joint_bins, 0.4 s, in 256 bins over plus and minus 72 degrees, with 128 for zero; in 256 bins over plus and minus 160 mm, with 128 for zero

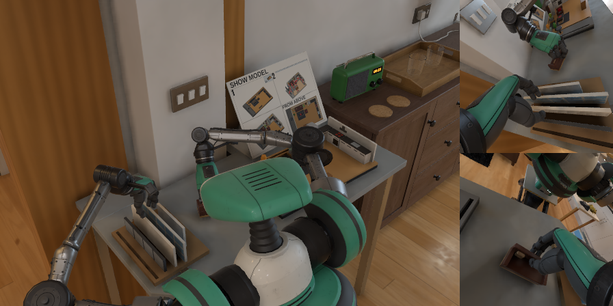R joints 118 39 -98 84 133 -102 -107, 494 -144 54, -1 0 -100, -91 42 1, 7, tips 15 36 125, 23 57 126, 6 58 125, -10 40 61, -21 40 55. L joints 112 51 -73 109 101 -71 -2, 522 81 143, -1 -1 -100, -48 88 0, 32, tips 15 -23 125, 24 -70 126, 7 -70 125, -10 -40 66, -21 -39 60. Torso joints 111. Base. Camera -401 517 1070, 63 -51 -59, -63 -77 -1

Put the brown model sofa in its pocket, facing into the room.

136 148 126 130 135 137 154 0 128 128 128 128 128 128 128 128 128 128 129 126 127 128 126 128 128 128 128 128 128 128 85 128 128 128 128 128 128 128 128 128 128 128 128 128 128 128 128 128 128 128
